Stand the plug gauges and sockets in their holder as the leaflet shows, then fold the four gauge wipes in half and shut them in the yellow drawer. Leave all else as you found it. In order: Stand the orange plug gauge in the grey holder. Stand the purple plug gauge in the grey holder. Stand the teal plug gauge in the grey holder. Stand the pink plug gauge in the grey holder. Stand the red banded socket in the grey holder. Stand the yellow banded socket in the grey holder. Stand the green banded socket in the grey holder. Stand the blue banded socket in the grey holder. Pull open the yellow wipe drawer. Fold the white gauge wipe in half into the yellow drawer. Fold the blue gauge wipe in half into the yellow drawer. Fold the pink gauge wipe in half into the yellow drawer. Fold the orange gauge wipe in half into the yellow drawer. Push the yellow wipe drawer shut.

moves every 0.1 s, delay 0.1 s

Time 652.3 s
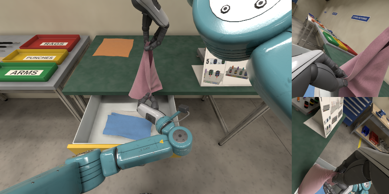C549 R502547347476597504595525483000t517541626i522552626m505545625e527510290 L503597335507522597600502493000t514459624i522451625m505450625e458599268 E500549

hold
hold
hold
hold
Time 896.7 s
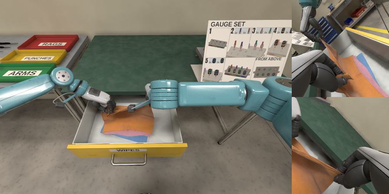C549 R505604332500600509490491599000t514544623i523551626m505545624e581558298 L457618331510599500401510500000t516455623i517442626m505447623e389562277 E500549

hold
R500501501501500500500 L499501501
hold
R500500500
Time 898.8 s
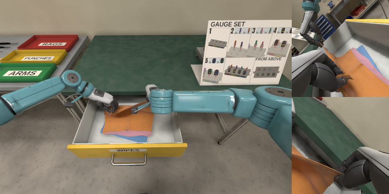C549 R505615344500598522490478597000t514545623i523551626m505545624e580564296 L456627338510599500401510499000t516455623i517442626m505447623e396566281 E500549

R501509507 L500507504
R500504503502500500500
hold
L499500500
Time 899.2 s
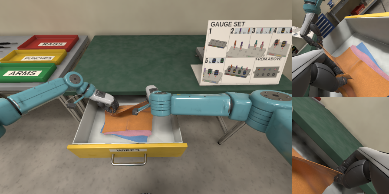C549 R505618347500597525490475596000t515545623i523551626m505545624e579566295 L456630340510599500401510499000t516455623i517442626m505447623e397567282 E500549

hold
R501503499e501498501 L499501499
R501507499 L499502497
R500511499 L499504496
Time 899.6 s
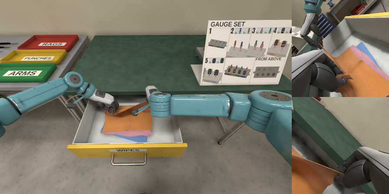C549 R505619346499597525490475596000t514545623i523551626m505545624e579566295 L456630339510600500400510499000t516455623i517442626m505447623e396567281 E500549

R500513498 L499504496
R500513496 L499505495
R500512494 L499505493
R500512492 L499505492
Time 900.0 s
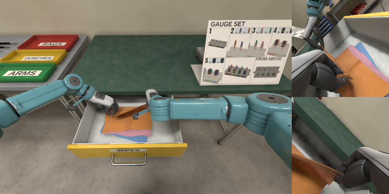C549 R505624345500597525491475596000t515545623i523551626m505545624e579569294 L456632337510600500400510499000t516455623i517442626m505447623e395567280 E500549

R500512490 L499505492
R500512490 L499505492
R500512491 L499505492
R500511491 L500505492
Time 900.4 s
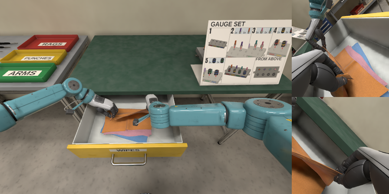C549 R505629341499597525491475596000t515545623i523551626m505545624e579572292 L455634334510600500400510499000t516455623i517442626m505447623e393568278 E500549

R500511490e500504497 L500506492
R500510490 L499506492
R500509490 L499505492
R500510489 L499505492
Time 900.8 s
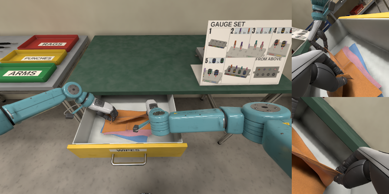C549 R505634338499597525490475596000t515545623i523551626m505545624e578575291 L455636331510600500400510499000t516455623i517442626m505448623e392569276 E500549

R500510489 L499506492
R500507492 L499505494
R499503496
hold
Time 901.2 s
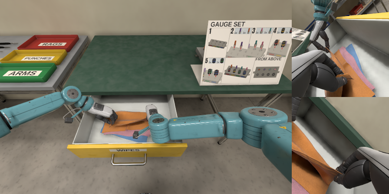C549 R505637334499597525490475596000t515545623i523551626m505545624e578577290 L455638328510600500400510499000t516455623i517442626m505448623e391570274 E500549

hold
hold
R501493503 L500497503
R501486506501500500500 L501495506
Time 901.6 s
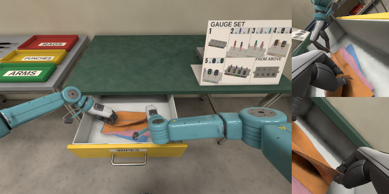C549 R505636334499597525490475596000t515545623i523551626m505545624e579576290 L455638328510600500400510499000t516455623i517442626m505448623e391570274 E500549

R501482508 L501494507
R501482508501500500500e502489506 L501495507
R500483511502500500500e501488506 L500494508
R500486514502500500500 L501493509
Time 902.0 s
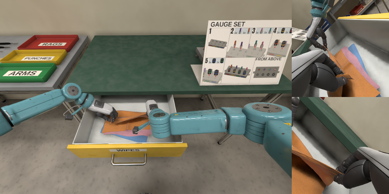C549 R505629338499596527490473596000t515545623i523551626m505545624e579572292 L455636331510600500400510499000t516455623i517442626m505447623e392569276 E500549

R500487516502500500500 L501493510
R501488517502500500500 L501494510
R500491517502500500500 L501494509
R500495515502500500500 L500495508
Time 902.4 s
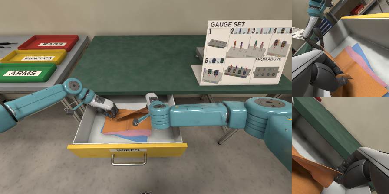C549 R505624345499596529490471595000t515545623i523551626m505545624e579570294 L456633335510600500401510499000t516455623i517442626m505447623e395568279 E500549

R500497514 L500496508
R501498514502500500500 L501497508
R501504511e497498502 L501498505
R500510507
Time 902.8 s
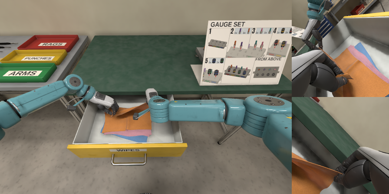C549 R505624350500595531490469594000t515545623i523551626m505545624e577569294 L456631338510600500400510499000t516455623i517442626m505448623e396568281 E500549

R500508503
hold
hold
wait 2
R500500496 L499501497e497497499
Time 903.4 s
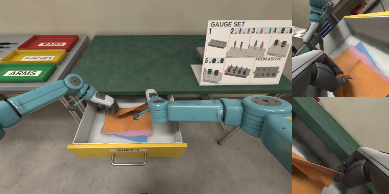C549 R505626351499595532490468594000t515545623i523551626m505545624e577570294 L456631338510600500400510499000t516455623i517442626m505448623e396568281 E500549

R500501491499500500500 L499502494
R501501488 L499503493
R501501488499500500500 L499504493
R501504487499500500500 L498505492
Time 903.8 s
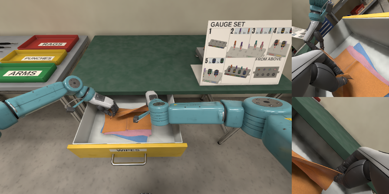C549 R505627347499595531490469595000t515545623i523551626m505545624e578570293 L456632336510600500400510499000t516455623i517442626m505447623e395568279 E500549

R501506486 L498506491
R501507485499500500500 L498506491
R501508486498500500500 L499506491
R501510486498500500500 L498507490
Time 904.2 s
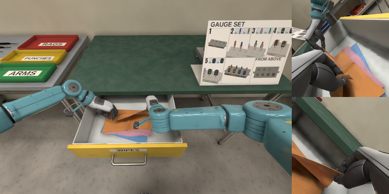C549 R505630340499596529490471595000t515545623i523551626m505545624e579573292 L455635332510600500400510499000t516455623i517442626m505447623e392569277 E500549

R501512487e501504498 L498508490
R502513487499500500500 L498508490
R502513488498500500500 L498508491
R502512490 L498508493
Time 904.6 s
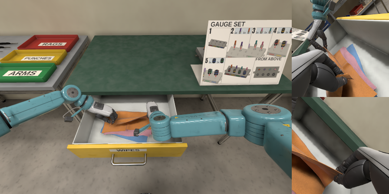C549 R506634335499596527490473596000t515545623i523551626m505545624e580575290 L455638328510600500401510499000t516455623i517442626m505447623e391570274 E500549

R501512493 L498507494
R501511495499500500500 L498506494
R501511495 L498506495
R502511496499500500500 L498506495
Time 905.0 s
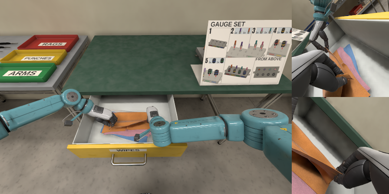C549 R506639332499597526490474596000t515545623i523551626m505545624e579578289 L455640325510599500401510499000t516455623i517442626m505447623e390571273 E500549

R502510496 L498506495
R501506498
R501503499 L499502499
hold
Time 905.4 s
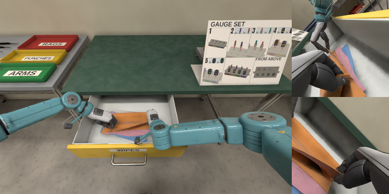C549 R506642331499597525490475596000t515545623i523551626m505545624e579579288 L455642324510599500401510499000t516455623i517442626m505447623e390571272 E500549

hold
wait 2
R501500501499500499500t503521490i496480491m500494497 Lt502480491i503520492m500505498
R501499501t502512495i497488495m500499498 Lt500491496i503514494m500501499
R501499501499500500500t501496500i499504500m500508501 Lt498508501i502500498m500493501
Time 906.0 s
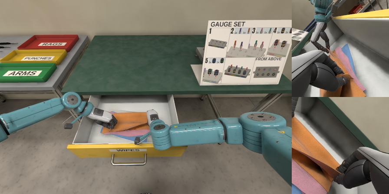C549 R506642331499597524490476597000t514544623i522551626m505545624e579579288 L454642324510600500401510499000t519455623i521442626m504447624e390571272 E500549

R500499501t501497501 Lt497509502i500501499m500496502
R500499501499500500500t501491501i499507499m499513502 Lt497515502i501496500m500491502
Rt501494502i499506500m499510502 Lt499509501i501497501m500497501
R499499500499500500500t501490501i499510497m499511501 L500499500t500509500i500493500m500493500
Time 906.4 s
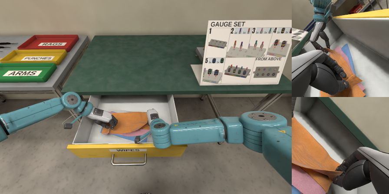C549 R507642331499597523490477597004t515537624i521556626m504557625e579579288 L454642324510600500400510499014t515468625i521439626m504439626e389571272 E500549

R499500500499500500500t500498500i500503499m500502500 Lt500501500i500499500m500499500
R500500500499500500500t500494500i500505500m500505500 Lt500505500i500494500m500494500
R500500500499500500500t500498500i500501501m500501500 Lt500501500i500498500m500498500
R500499500499500500500t500493500i500506501m500507500 Lt500507500i500493500m500493500
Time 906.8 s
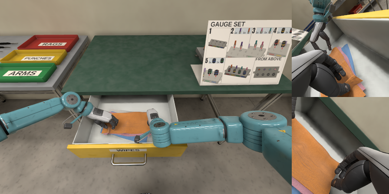C549 R506642331499598522490478597016t515531625i521563625m504562626e579579288 L454642324510600500400510499023t515472625i521434626m504434626e389571272 E500549

R500499500499500500500t500498500i500501500m500501500 Lt500501500i500499500m500499500
R500499500499500500500t500494500i500506500m500506500 Lt500506500i500494500m500494500
R500500500499500500500t500499500i500501500m500501500 Lt500501500i500499500m500499500
R500500500499500500500t500494500i500506500m500506500 Lt500507500i500494500m500494500
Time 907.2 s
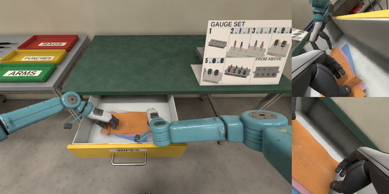C549 R506641331499598520490480597026t515527625i521567626m504567626e579578289 L454642324510600500400510499033t515476625i521429626m504429626e389571272 E500549

R500500500499500500500t500499500i500501500m500501500 Lt500501500i500499500m500499500
R500499500499500500500t500494500i500506500m500506500 Lt500506500i500494500m500494500
Rt500499500i500501500m500501500 L500499500t500501500i500499500m500499500
R500500500499500500500t500494500i500506500m500506500 Lt500507500i500494500m500494500
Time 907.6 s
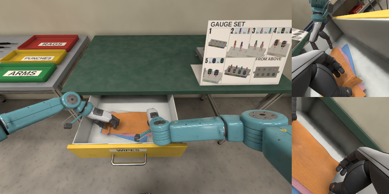C549 R506641331499598519490481598034t515523625i521572626m504572626e579578289 L454642324510600500400510499041t515481625i521425626m504425626e389571272 E500549

R500500500t500499500i500501500m500501500 Lt500501500i500499500m500499500
R500499501499500500500t500494500i500506500m500506500 Lt500506500i500494500m500494500
Rt500499500i500500499m500500499 Lt500501500i500499500m500499500
R500499501499500500500t500494500i500505500m500506500 Lt500507500i500494500m500494500
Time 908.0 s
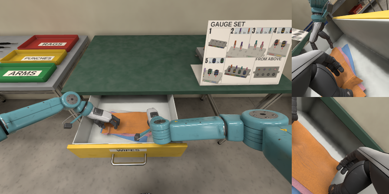C549 R506641331499598518490482598042t515519625i521576626m504576626e580578289 L454642324510600500400510499050t515485625i521421626m504420626e389571272 E500549

Rt500490500i500510500m500510500 Lt501511500i500490500m500490500
R500500500t500485500i500515500m500515500 Lt501515500i500485500m500485500
Rt501484500i500516500m500515500e500497502 Lm500489499
Lt500507499m500494499
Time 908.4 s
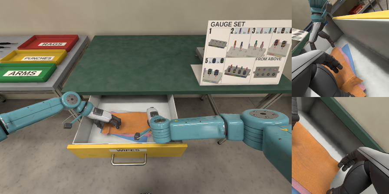C549 R507641331500599517490483598071t515504625i521590626m504590626e579577289 L454642324510600500400510499077t515499625i521407626m504407626e389571272 E500549

hold
Lt500501500
hold
R500498500 L500498500
R500490500 L500490500
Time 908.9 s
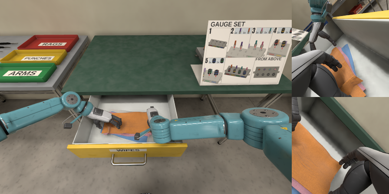C549 R506641331499599517490483598082t515499625i521595626m504595626e579577290 L454642324510600500400510499082t515502624i521405626m504405625e389571272 E500549

R500481500 L500481500e494488501
R500477500 L500477500
R501475500 L500475500t500498500i500501500m500503500
R502470500 L500471500t500492500i500506500m500509500
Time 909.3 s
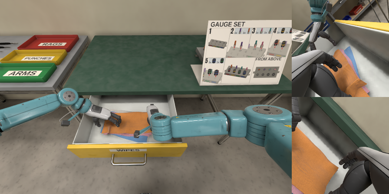C549 R506633331499598517490483598082t515499625i521595626m504595626e581573291 L454634324510600500400510499081t515501625i521405626m504405625e386566272 E500549

R502463501e506480508 L500466501t500490500i500510500m500506500
R503459501e506477509 L500463501t500493500i500503500m500502500
R505460501e507479507 L500465500500499499500t499500500m500502500
R512467500e514483502 L502474496502494498500t500497500i500502500m500507500
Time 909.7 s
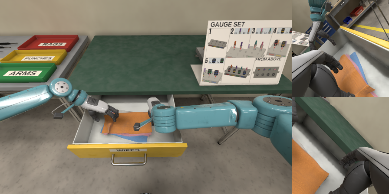C549 R508618331499598517490483598082t516499625i521595626m504595626e584565294 L454620324510600500400510499066t515492625i521412626m504411625e383560271 E500549

R520474499e521485498 L503484494503489496500t500491500i500510500m500512500
R525479498e525486494 L503489492504487495500t500489500m500512500
R525480498499500501500e526486492 L504490491505486494500t500490500i500510500m500506500
R525479499 L504490491505486494500t500497500m500505500
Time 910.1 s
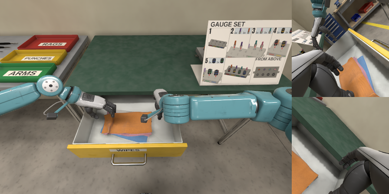C549 R516607331499598517490483598082t516499625i521595626m504595626e594559292 L455613322514599507402515484047t515484625i521420626m504424625e377557264 E500549

R526480499 L504490491504486495500t500497500i500506500
R526480499 L503490492504486495500t500500499i500503499m500501500
R524481499 L503491492504487495500t500491498i500507498m500503499
R515487499 L502494494503491496500t500498500i500501500m500501500
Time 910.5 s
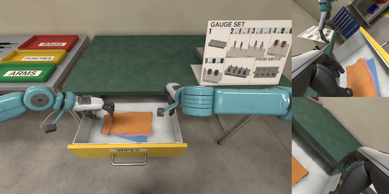C549 R526599330498599517490483598082t516499625i521595626m504595626e604554287 L457609319519597517409524466039t515481624i521427625m504427625e373554257 E500549

Lt500497500i500502500m500501500
Lt500502501i500498501
hold
hold
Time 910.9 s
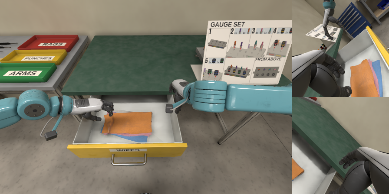C549 R529596330498599517490483598082t516499625i521595626m504595626e605553287 L458608318521596520412527461035t515478624i521429625m504428625e372554255 E500549

B496500500
B484500500
B469500500
B455500499
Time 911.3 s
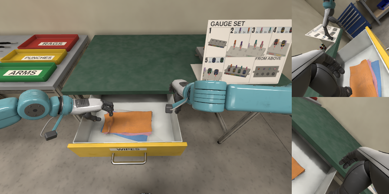C549 R529597330498599516490484598082t516499625i521595626m504595626e605553283 L458608317521596519412527461036t515479625i521428626m504428625e372554252 E500549

B448500499
B450500500
B458500500
B472500500
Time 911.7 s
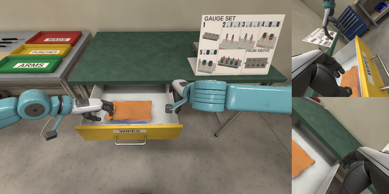C549 R529596330498599517490483598082t516499625i521595626m504595626e605553285 L458608318521596520412527462036t515479625i521428626m504428625e372554254 E500549

B489500500
hold
hold
L503504497502494498500 B499500500
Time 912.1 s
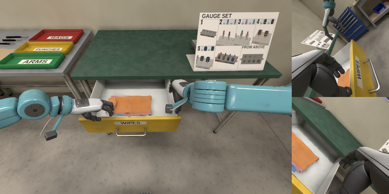C549 R529597330498599516490483598082t516499625i521595626m504595626e605553286 L458608318521596520412527462036t515479625i521428626m504428625e372554255 E500549

L507506492504488496500
L510508489505485495500
L510508492505485494500
L510509493505485494500
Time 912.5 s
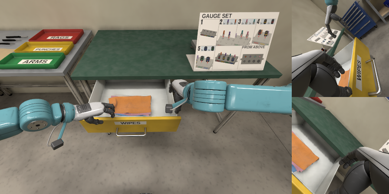C549 R529596330498599517490483598082t516499625i521595626m504595626e605553287 L461610315522593528421534449036t515479625i521428626m504428625e372560251 E500549

L509508492505485494500
L509508492506485495500
L509508493506485495500
L508510493505485495500
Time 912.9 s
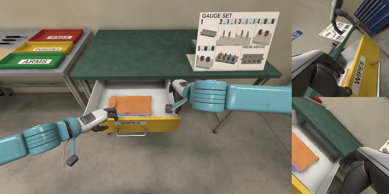C549 R529596330498599516490483598082t516499625i521595626m504595626e605553287 L465614313522589539436544437036t515479625i521428626m504428625e376574243 E500549

L507512493505486495500
L506514493505487495500
L505514493505487495500
L506514493505486496500
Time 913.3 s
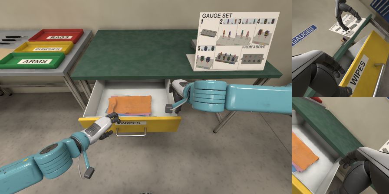C549 R529596330498599516490483598082t516499625i521595626m504595626e605553287 L467619310520585549453552429036t515479625i521428626m504428625e383588232 E500549

L506514493505486496500e527528472
L506514494504487496500e528525472
L506515494504487495500e531522471
L506519496504488496500
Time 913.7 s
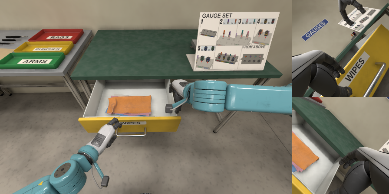C549 R529596330498599516490483598082t516499625i521595626m504595626e605553287 L469624308515580558472559425036t515479625i521428626m504428625e395598220 E500549

L506523498504489496500
L505525500504490497500
L504524500503491497500
L503515499502494498500
